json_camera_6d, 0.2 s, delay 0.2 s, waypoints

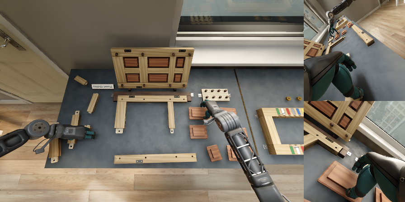R 310 63 774, 0 36 93, 3 -93 36, 56, tips 15 11 124, 24 82 125, 6 83 125, -10 40 66. L -359 193 701, 0 36 93, -100 7 -3, 62, tips 15 -8 124, 24 -85 125, 7 -85 125, -10 -40 66. Base. Head 0 69. Camera 786, 0 -36 -93
{"right": {"position": [0.310, 0.063, 0.774], "rotation": [-1.000, -0.027, 0.007, 0.027, -0.931, 0.364], "gripper": 0.056, "thumb": [0.015, 0.011, 0.124], "index": [0.024, 0.082, 0.125], "middle": [0.006, 0.083, 0.125], "ring": [-0.010, 0.040, 0.066]}, "left": {"position": [-0.359, 0.193, 0.701], "rotation": [0.080, 0.929, -0.361, -0.997, 0.074, -0.033], "gripper": 0.062, "thumb": [0.015, -0.008, 0.124], "index": [0.024, -0.085, 0.125], "middle": [0.007, -0.085, 0.125], "ring": [-0.010, -0.040, 0.066]}, "base": [0.000, 0.000, 0.000], "head": [-0.001, 1.200]}

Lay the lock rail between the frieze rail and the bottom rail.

{"right": {"position": [0.310, 0.064, 0.774], "rotation": [-1.000, -0.026, 0.008, 0.027, -0.931, 0.364], "gripper": 0.055, "thumb": [0.015, 0.012, 0.124], "index": [0.024, 0.082, 0.125], "middle": [0.006, 0.083, 0.125], "ring": [-0.010, 0.040, 0.067]}, "left": {"position": [-0.463, 0.197, 0.699], "rotation": [0.088, 0.929, -0.360, -0.996, 0.080, -0.036], "gripper": 0.061, "thumb": [0.015, -0.008, 0.124], "index": [0.024, -0.085, 0.125], "middle": [0.006, -0.084, 0.125], "ring": [-0.010, -0.041, 0.065]}, "base": [0.000, -0.001, 0.000], "head": [0.000, 1.200]}
